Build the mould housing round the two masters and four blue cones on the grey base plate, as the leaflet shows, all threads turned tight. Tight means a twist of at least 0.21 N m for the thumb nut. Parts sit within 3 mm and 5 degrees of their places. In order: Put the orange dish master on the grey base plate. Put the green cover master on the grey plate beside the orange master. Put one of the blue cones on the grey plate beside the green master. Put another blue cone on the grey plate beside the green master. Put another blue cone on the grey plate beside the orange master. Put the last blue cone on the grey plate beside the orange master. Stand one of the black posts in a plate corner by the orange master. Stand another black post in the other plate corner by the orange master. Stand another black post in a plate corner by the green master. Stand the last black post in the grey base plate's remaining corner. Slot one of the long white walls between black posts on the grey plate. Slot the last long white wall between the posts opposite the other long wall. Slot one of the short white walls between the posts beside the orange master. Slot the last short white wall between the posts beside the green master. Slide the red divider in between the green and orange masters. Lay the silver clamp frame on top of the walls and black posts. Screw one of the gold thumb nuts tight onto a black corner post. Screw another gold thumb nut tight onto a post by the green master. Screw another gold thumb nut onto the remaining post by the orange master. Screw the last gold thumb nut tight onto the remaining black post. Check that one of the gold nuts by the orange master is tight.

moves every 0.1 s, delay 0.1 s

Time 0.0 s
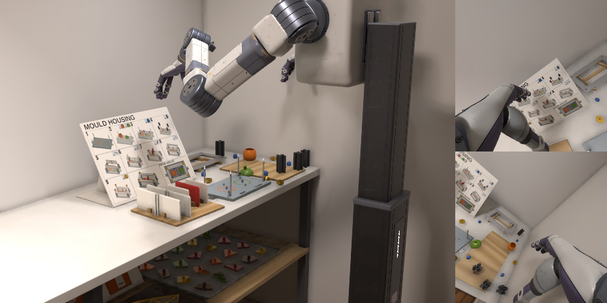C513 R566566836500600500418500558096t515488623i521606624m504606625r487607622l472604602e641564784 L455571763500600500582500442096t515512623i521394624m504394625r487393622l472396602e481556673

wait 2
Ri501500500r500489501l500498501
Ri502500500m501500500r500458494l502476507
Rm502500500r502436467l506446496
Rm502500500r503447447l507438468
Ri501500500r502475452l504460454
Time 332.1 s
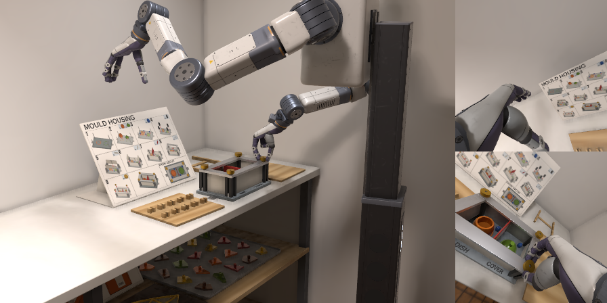C513 R532630783500600500421500561020t515529624i524563625m507565626r490540562l479540556e631561787 L422549717500600500592500460096t515512623i521394624m504394625r487393622l472396602e476541642

R501500500500512500500t501512497r500500497l500500498
R501500500t503513497i499494499m499492497r500500497l500501498
R501500500t504515496i499493498m499490496l500501498
Ri498492498r499501498l500501498
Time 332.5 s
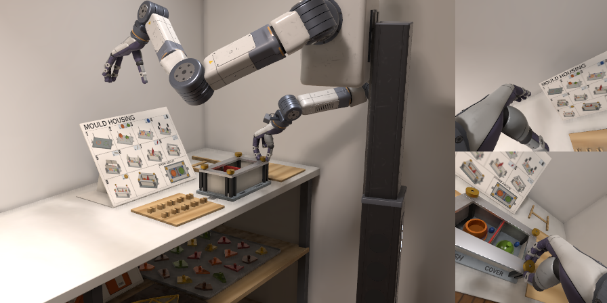C513 R532630783500600500428500569019t513530624i524563625m506565626r491540559l479540553e630564783 L422549717500600500592500460096t515512623i521394624m504394625r487393622l472396602e476541642

R500500500500501500500t505519494i498491497m499489496
R500500500500507500500t506529489i497486495m499484493l500501499
R500500501500514500500t507532486i497484494m499483492r500501499l500501499
R500499501500517500500t507532486i497483494m500482492
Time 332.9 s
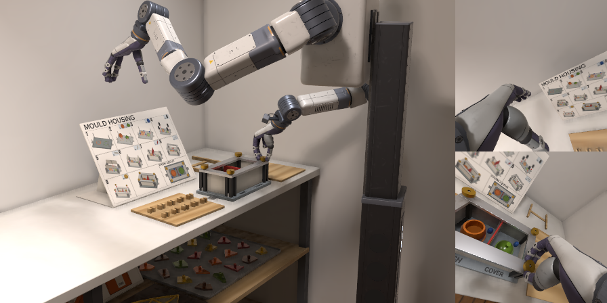C513 R532630783500600500434500576018t512531624i525562625m505564625r490541557l478541552e630567780 L422549717500600500592500460096t515512623i521394624m504394625r487393622l472396602e476541642

R500499501500517500500t508532486r500501499
R500499501500518500500r500501499
R500500501500518500500t510532486
R500500501500518500500e488514481
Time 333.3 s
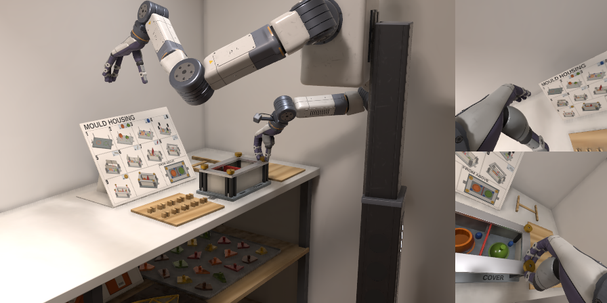C513 R532630783500600500455500589017t511531624i526561625m506565625r490542556l478542551e627574770 L422549717500600500592500460096t515512623i521394624m504394625r487393622l472396602e476541642

R501499501500516500500
R501500501500511499500t512532486m499481492r500501499
hold
Rt514533486
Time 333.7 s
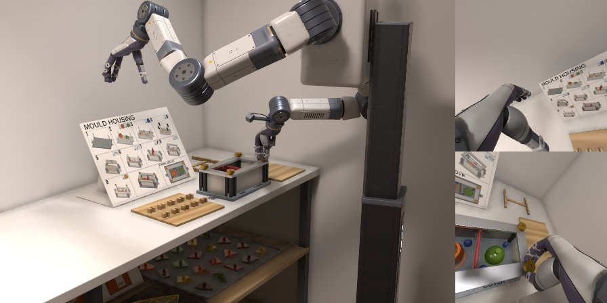C513 R532630783500600500469500595017t510531624i526561625m507565626r490543556l478542551e623577766 L422549717500600500592500460096t515512623i521394624m504394625r487393622l472396602e476541642

hold
R501500500500501500500t515533485i495484493
R501500500500506500500
R501500500500512500500
R500500500500515500500
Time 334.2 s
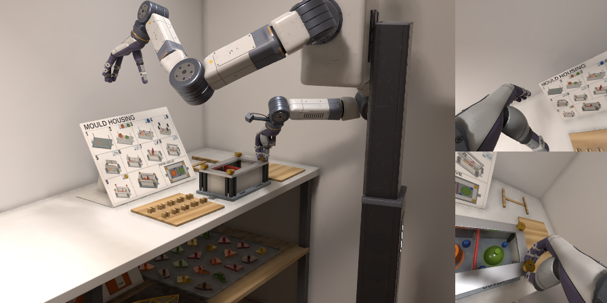C513 R532630783500600500474500597017t511531624i525562625m507564626r490543556l478542551e622578763 L422549717500600500592500460096t515512623i521394624m504394625r487393622l472396602e476541642

R499500499500516500500t515533485i496482493m498483492
R499500499500516500500
R500500499500515500500
R500500500500510500500t516534485
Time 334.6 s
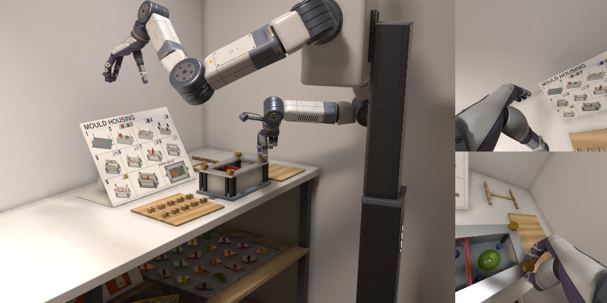C513 R532630783500600500496500600017t511531624i524563625m506564626r490543556l478542551e617582756 L422549717500600500592500460096t515512623i521394624m504394625r487393622l472396602e476541642

hold
Rt517534484
hold
Rt514526490i497486495m500487494
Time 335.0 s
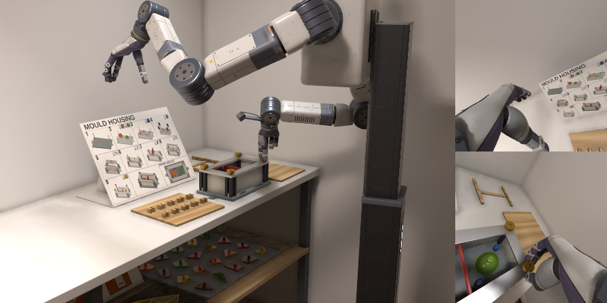C513 R532630783500600500501500600018t511531624i524563625m506564625r490543556l478542551e616582755 L422549717500600500592500460096t515512623i521394624m504394625r487393622l472396602e476541642

R499499500t505509498i499495499m500496499
Rt500499500i500501500m500501500
Rt500497500i500503500m500503500
Rt501495500i500505500m500505500
R500499499t504492500i500508500m500507500r500498504l501498502
Rt505494500i500505500m500505500r500499503l501497503
